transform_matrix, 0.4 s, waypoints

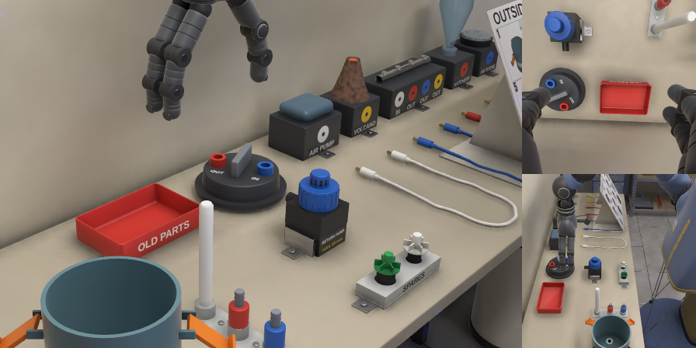R 646 225 238, 0 0 -100, 1 100 0, 143, tips 0 -84 177, 15 82 179, -15 82 179. Camera -43 921 616, 58 -67 -46, -74 -67 4
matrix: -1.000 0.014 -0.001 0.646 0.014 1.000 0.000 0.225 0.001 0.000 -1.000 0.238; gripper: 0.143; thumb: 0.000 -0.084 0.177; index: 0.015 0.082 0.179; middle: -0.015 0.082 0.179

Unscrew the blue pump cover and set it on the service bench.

matrix: -0.997 0.078 0.000 0.618 0.078 0.997 0.003 0.193 0.000 0.003 -1.000 0.220; gripper: 0.117; thumb: 0.000 -0.072 0.177; index: 0.015 0.065 0.179; middle: -0.015 0.065 0.179
